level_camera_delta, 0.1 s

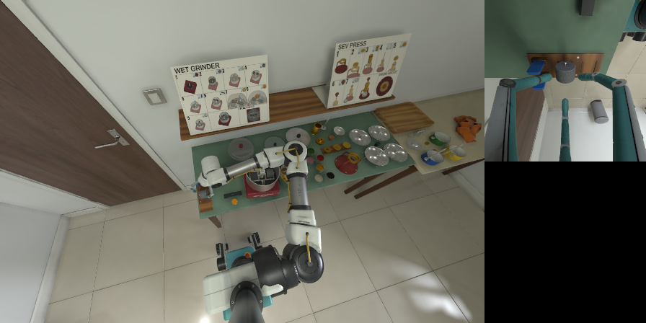R -239 920 321, -33 94 -7, -25 -16 -95, 64, tips 0 -39 200, 33 19 199, -34 19 199. Base. Camera 1015, 0 87 49, 100 0 0

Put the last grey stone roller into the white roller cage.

R501526500500500500502t500499500i501501500m499501500 B500500500
